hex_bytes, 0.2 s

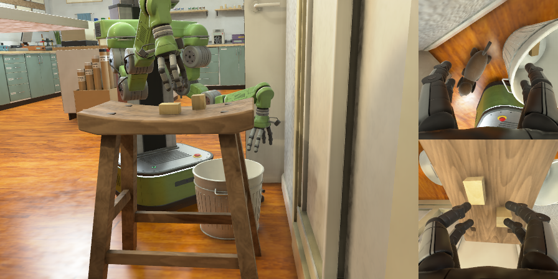R -104 102 1110, 21 97 -13, 16 10 98, 60, tips 18 -38 146, 18 38 146, -18 38 146, -18 -38 146. L 226 447 1631, -6 100 4, -59 0 -81, 126, tips 18 74 147, 18 -74 147, -18 -74 147, -18 74 147. Camera 778, -1 24 97, 100 4 0

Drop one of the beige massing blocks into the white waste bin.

8906E581D7868A57E38658008008008008008008008008008008008007FF8057FC800800800000800800800800800800800800800800800800
